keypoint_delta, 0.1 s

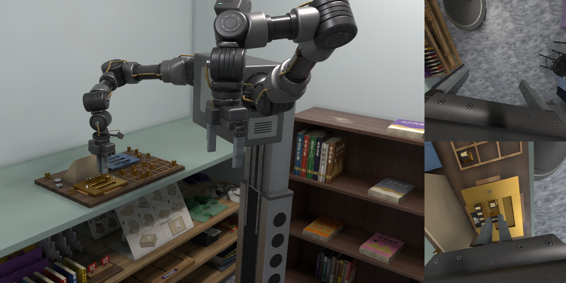R -421 674 1715, 0 100 0, 80 0 -60, 14. L 39 341 995, 0 100 0, 47 0 -88, 110. Base. Camera 762, 1 30 95, 100 -4 0

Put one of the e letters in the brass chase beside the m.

R501501501512499493490499509 L500500499 B500500500
